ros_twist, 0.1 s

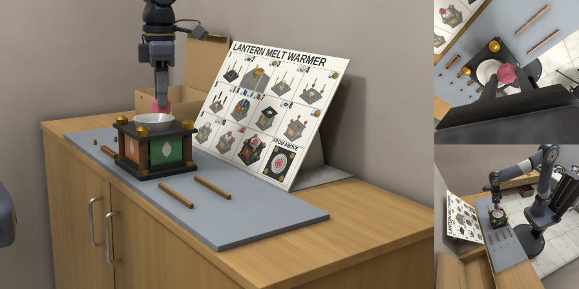R 481 -73 180, 0 -1 -100, -38 -93 1, 42. Base. Camera -37 -1075 414, 53 80 -29, 84 -55 1

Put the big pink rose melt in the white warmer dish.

twist: {linear: {x: 0.009, y: 0.118, z: -0.013}, angular: {x: 0.00, y: 0.00, z: -0.03}}
gripper: {position: 0.036}
cmd_vel: {linear: {x: 0.000, y: 0.000}, angular: {z: 0.00}}
